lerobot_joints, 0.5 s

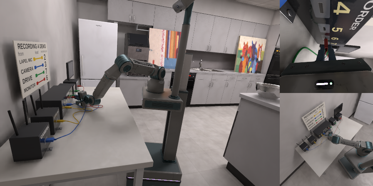R joints -49 73 -31 93 80 -50 -107, 707 113 57, 84 -53 -13, 19 5 98, 10. Torso joints 543. Base. Camera 213 1207 470, -2 -96 -29, -100 -1 8
{"j1.pos": -49.4, "j2.pos": 73.4, "j3.pos": -30.9, "j4.pos": 93.4, "j5.pos": 79.6, "j6.pos": -50.2, "j7.pos": -106.5, "grip.pos": 9, "t1.pos": 542.6, "forward.pos": 0.0, "left.pos": 0.0, "turn_left.pos": 0.0}

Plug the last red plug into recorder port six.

{"j1.pos": -47.6, "j2.pos": 73.7, "j3.pos": -29.9, "j4.pos": 91.0, "j5.pos": 80.0, "j6.pos": -47.0, "j7.pos": -110.5, "grip.pos": 0, "t1.pos": 541.9, "forward.pos": 0.2, "left.pos": 0.0, "turn_left.pos": 0.0}
